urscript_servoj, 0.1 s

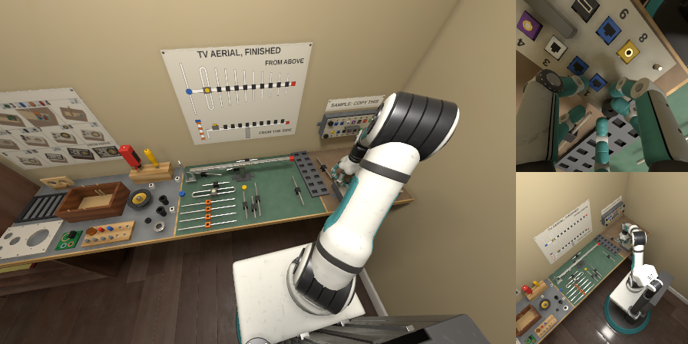R joints 44 28 106 0 46 -119, 435 -359 71, 0 0 -100, 25 97 0, 45, tips 0 -40 147, 27 -9 147, 20 4 141, -18 25 147, -30 -10 146. Torso joints 666. Base. Camera 15 166 758, 63 -14 -76, -23 -97 0
servoj([0.7601, 0.4878, 1.8522, -0.0050, 0.7981, -2.0781])
rq_move(183)
set_thumb([0.000, -0.040, 0.147])
set_index([0.027, -0.009, 0.147])
set_middle([0.020, 0.004, 0.141])
set_ring([-0.018, 0.025, 0.147])
set_little([-0.030, -0.010, 0.146])
set_torso([0.666])
set_base([0.000, 0.000, 0.0000])

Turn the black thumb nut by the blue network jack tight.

servoj([0.7504, 0.4806, 1.8771, 0.0000, 0.7801, -2.0646])
rq_move(195)
set_index([0.019, -0.006, 0.147])
set_middle([0.012, 0.016, 0.147])
set_ring([-0.011, 0.015, 0.147])
set_little([-0.019, -0.006, 0.147])
set_base([0.000, 0.000, 0.0003])
